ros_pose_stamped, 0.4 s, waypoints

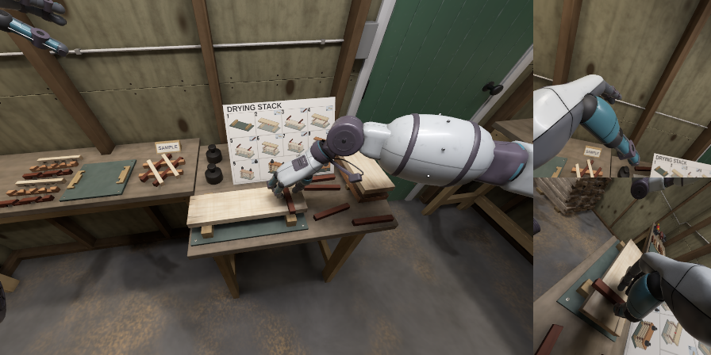R 590 -121 965, 27 3 -96, -13 99 0, 29, tips 22 33 153, 30 83 155, 5 83 154. L 715 356 1381, 44 -73 -52, -90 -36 -26, 119, tips 21 14 152, 30 -130 154, 6 -130 154. Base. Camera 185 -9 1464, 68 -7 -73, -11 -99 0
right_pose: {position: {x: 0.5898, y: -0.1214, z: 0.9654}, orientation: {x: -0.063, y: 0.989, z: 0.006, w: 0.135}}
right_gripper: {position: 0.0294}
right_thumb: {thumb_x: 0.0216, thumb_y: 0.0330, thumb_z: 0.1532}
right_index: {index_x: 0.0300, index_y: 0.0830, index_z: 0.1547}
right_middle: {middle_x: 0.0054, middle_y: 0.0827, middle_z: 0.1545}
left_pose: {position: {x: 0.7150, y: 0.3564, z: 1.3809}, orientation: {x: 0.684, y: -0.541, z: 0.459, w: 0.172}}
left_gripper: {position: 0.1190}
left_thumb: {thumb_x: 0.0214, thumb_y: 0.0135, thumb_z: 0.1519}
left_index: {index_x: 0.0299, index_y: -0.1296, index_z: 0.1536}
left_middle: {middle_x: 0.0058, middle_y: -0.1301, middle_z: 0.1545}
base: {forward: 0.0000, left: 0.0000, turn_left: 0.000}

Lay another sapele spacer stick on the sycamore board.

right_pose: {position: {x: 0.6107, y: -0.1593, z: 0.9920}, orientation: {x: -0.206, y: 0.969, z: 0.026, w: 0.132}}
right_gripper: {position: 0.0302}
right_thumb: {thumb_x: 0.0218, thumb_y: 0.0328, thumb_z: 0.1532}
right_index: {index_x: 0.0300, index_y: 0.0832, index_z: 0.1547}
right_middle: {middle_x: 0.0054, middle_y: 0.0837, middle_z: 0.1545}
left_pose: {position: {x: 0.7148, y: 0.3565, z: 1.3807}, orientation: {x: 0.686, y: -0.540, z: 0.457, w: 0.171}}
left_index: {index_x: 0.0299, index_y: -0.1295, index_z: 0.1536}
left_middle: {middle_x: 0.0058, middle_y: -0.1300, middle_z: 0.1545}
base: {forward: 0.0000, left: 0.0005, turn_left: 0.000}
